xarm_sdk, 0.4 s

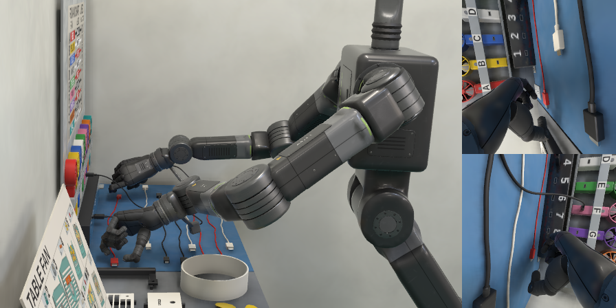R 653 -367 20, 59 -49 -64, 64 77 0, 25, tips 16 19 106, 16 75 108, 6 43 74, -10 40 66, -21 39 59. L 564 153 20, 38 66 -65, -87 49 0, 24, tips 16 -20 107, 16 -74 108, 6 -43 74, -10 -40 66, -22 -39 59. Base. Camera 291 1531 601, 2 -97 -23, -100 -4 6
right.set_servo_cartesian([653.4, -366.9, 19.8, 179.6, 49.8, 139.8])
right.set_gripper_position(221)
right.move_thumb(16.4, 19.1, 106.3)
right.move_index(16.3, 74.8, 107.7)
right.move_middle(5.8, 43.2, 73.8)
right.move_ring(-9.6, 39.8, 65.8)
right.move_little(-21.3, 39.2, 59.3)
left.set_servo_cartesian([564.2, 152.6, 20.0, -179.8, 49.8, -119.5])
left.set_gripper_position(215)
left.move_thumb(16.5, -19.6, 106.7)
left.move_index(16.4, -74.3, 107.7)
left.move_middle(6.4, -43.5, 74.1)
left.move_ring(-9.7, -40.4, 66.1)
left.move_little(-21.6, -39.1, 59.3)
base.move(0.0, 0.0, 0.0)

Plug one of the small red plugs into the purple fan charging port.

right.set_servo_cartesian([651.0, -361.9, 27.0, 180.1, 49.8, 122.1])
right.move_thumb(16.2, 18.3, 106.2)
right.move_index(15.7, 74.6, 107.8)
right.move_middle(5.8, 43.2, 73.9)
right.move_little(-20.9, 39.3, 59.1)
left.set_servo_cartesian([563.7, 146.0, 27.7, -180.2, 49.7, -102.5])
left.set_gripper_position(214)
left.move_thumb(15.8, -19.4, 106.8)
left.move_index(16.1, -74.1, 107.6)
left.move_middle(6.4, -43.5, 74.2)
left.move_ring(-9.7, -40.5, 66.3)
left.move_little(-21.3, -39.1, 59.7)
